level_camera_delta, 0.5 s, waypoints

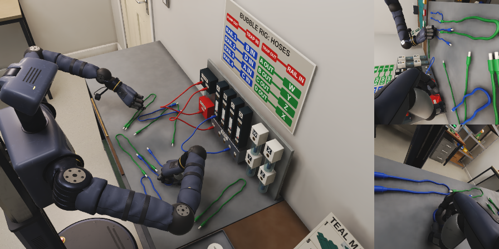R -67 1159 800, 0 100 0, -99 0 16, 7, tips 18 31 107, 18 63 107, 6 43 74, -10 40 66, -21 39 60. L -214 1042 1166, 66 68 31, -43 0 90, 12, tips 15 -28 124, 15 -66 125, 7 -44 74, -10 -40 66, -21 -39 59. Base. Camera 1157, 0 71 71, 100 0 0

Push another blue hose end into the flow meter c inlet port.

R501503500500500500493t500505500i500497501m500500499r500500500l500500499 L501500500500500500499t500500500i500500500m500500499r500500500l500500500 B500500500
